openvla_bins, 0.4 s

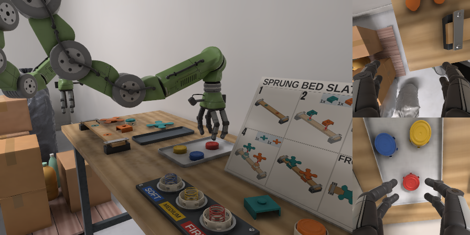R 128 55 962, 3 97 23, -44 -20 88, 57, tips 18 -37 147, 18 37 147, -18 37 147, -18 -37 147. L -538 -48 1352, 3 97 23, 31 21 -93, 126, tips 18 74 147, 18 -74 147, -18 -74 147, -18 74 147. Base. Camera 347, -3 -97 -24

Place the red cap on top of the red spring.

128 134 131 128 128 128 117 128 128 128 128 128 128 128 128 128 128 128 128 128 128 128 128 128 128 255 128 128 128 128 128 128 128 128 128 128 128 128 128 128 128
